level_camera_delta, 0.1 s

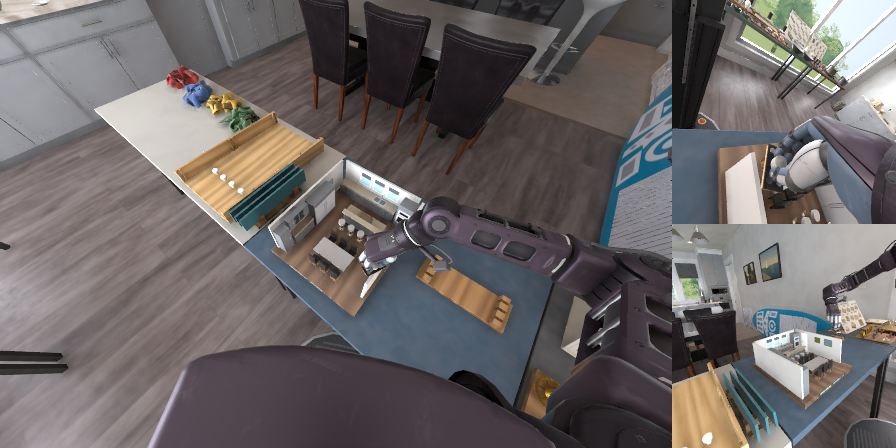R 96 516 205, -1 100 0, -99 -1 -11, 10, tips 13 29 104, 19 52 105, 4 52 105, -9 35 48, -18 34 44. Base. Head 10 58. Camera 733, 0 85 53, 100 0 0

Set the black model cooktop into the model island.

R501501556500531500490t502517493i499491497m501492497r500500500l500501499 B500500500 E499500
